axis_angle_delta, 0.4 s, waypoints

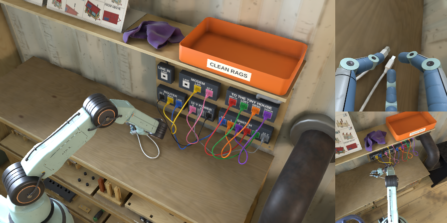R 593 -34 48, 32 77 -55, 92 -13 36, 29, tips 0 -22 147, 20 11 147, -19 12 146. Base. Camera -338 -801 1298, 61 38 -70, 52 -85 0

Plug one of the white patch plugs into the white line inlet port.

position: 0.5 1.9 -2.0; rotation: 0.09 -0.13 -0.99 0.6; gripper: 2.9; thumb: 0.0 0.0 0.0; index: 0.0 0.0 0.0; middle: 0.0 0.0 0.0
